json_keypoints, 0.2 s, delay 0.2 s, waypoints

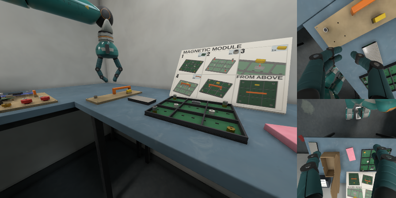R 290 -150 1085, 0 0 -100, 0 100 0, 126, tips 0 -75 146, 12 74 147, -12 74 147. L 468 448 909, 1 0 -100, 82 -57 1, 21, tips 0 19 146, 12 -19 146, -12 -19 146. Base. Head 33 16. Camera 172 50 940, 81 52 -27, 54 -84 0
{"right": {"points": [289.6, -149.9, 1204.7, 289.8, -222.8, 1084.7, 289.7, -76.7, 1084.8], "thumb": [0.0, -74.9, 145.6], "index": [11.5, 73.6, 146.7], "middle": [-11.5, 73.6, 146.7]}, "left": {"points": [467.0, 447.8, 1028.6, 485.0, 436.2, 908.8, 451.6, 459.6, 908.5], "thumb": [0.0, 19.1, 145.6], "index": [11.5, -18.8, 146.3], "middle": [-11.5, -18.8, 146.4]}, "base": [0.0, 0.0, 0.000], "head": [0.569, 0.273]}

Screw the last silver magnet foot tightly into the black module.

{"right": {"points": [289.9, -149.9, 1204.6, 290.1, -223.0, 1084.6, 290.1, -76.9, 1084.5]}, "left": {"points": [449.7, 498.4, 1027.8, 469.9, 492.7, 907.8, 430.1, 505.2, 907.8], "thumb": [0.0, 19.4, 145.6], "index": [11.5, -18.5, 146.3], "middle": [-11.5, -19.2, 146.6]}, "base": [0.0, 0.1, 0.000], "head": [0.566, 0.272]}
